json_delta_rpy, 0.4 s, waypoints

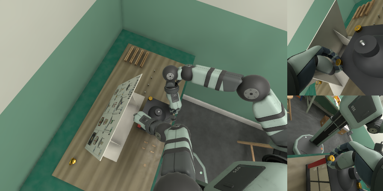R 467 -20 193, -7 1 -100, -98 21 7, 18, tips 13 22 105, 21 52 106, 6 52 106, -8 34 55. L 496 154 192, 7 3 -100, -95 -30 -7, 18, tips 13 -23 104, 20 -54 106, 5 -53 106, -8 -34 55. Base. Camera 388 274 880, 28 -27 -92, -53 -85 8

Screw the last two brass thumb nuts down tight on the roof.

{"right": {"position": {"x": 0.8, "y": 0.1, "z": -0.3}, "rotation": {"roll": 0.3, "pitch": 0.1, "yaw": -38.1}, "grip": 0.00, "thumb": {"thumb_x": 0.9, "thumb_y": 14.4, "thumb_z": -4.1}, "index": {"index_x": -1.6, "index_y": -7.0, "index_z": -3.2}, "middle": {"middle_x": -1.0, "middle_y": -4.6, "middle_z": -3.0}, "ring": {"ring_x": 0.0, "ring_y": 0.0, "ring_z": -3.0}}, "left": {"position": {"x": -0.5, "y": -0.4, "z": -0.8}, "rotation": {"roll": -0.2, "pitch": 0.2, "yaw": -38.1}, "grip": 0.00, "thumb": {"thumb_x": 0.9, "thumb_y": -14.6, "thumb_z": -4.2}, "index": {"index_x": -1.1, "index_y": 5.8, "index_z": -2.4}, "middle": {"middle_x": -0.4, "middle_y": 6.7, "middle_z": -3.3}, "ring": {"ring_x": 0.0, "ring_y": 0.0, "ring_z": -3.3}}, "base": {"forward": 0.0, "left": 0.1, "turn_left": 0.0}}
